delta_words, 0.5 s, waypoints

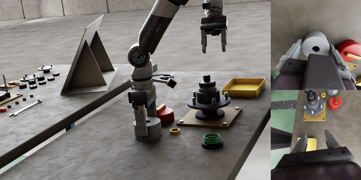R 248 333 1631, -17 77 -62, -96 0 27, 60. L -22 483 1306, 0 100 0, 31 0 95, 94. Base. Camera 520, -3 27 96, 99 12 0

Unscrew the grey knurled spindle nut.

R right 0 L right 10 up 76 away 5 cw 27 B500500500
